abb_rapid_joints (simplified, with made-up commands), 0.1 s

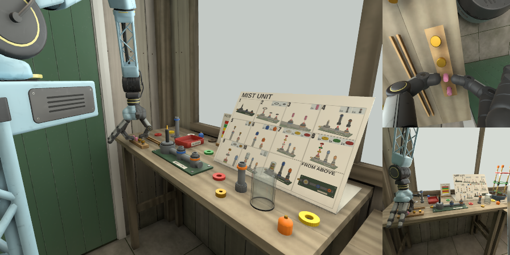R joints 0 50 11 110 -22 23 -99, 663 94 24, 0 -1 -100, -61 79 0, 20, tips 0 -23 158, 30 125 157, 0 20 160, -30 125 156. Torso joints 545. Camera -216 -460 312, 93 28 -23, 28 -96 -1
MoveAbsJ [-0.3,49.5,10.9,109.9,-22.4,22.9,-99.3], v10, fine, tool0;
g_MoveTo 20.4;
Set_thumb [0.0,-23.4,157.8];
Set_index [30.3,125.1,156.6];
Set_middle [0.0,20.3,160.0];
Set_ring [-30.3,125.3,156.4];
Set_torso [544.6];

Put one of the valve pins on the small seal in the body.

g_MoveTo 11.6;
Set_thumb [0.0,-19.1,157.9];
Set_index [30.3,124.8,156.4];
Set_middle [0.0,16.1,160.0];
Set_ring [-30.3,123.9,156.7];
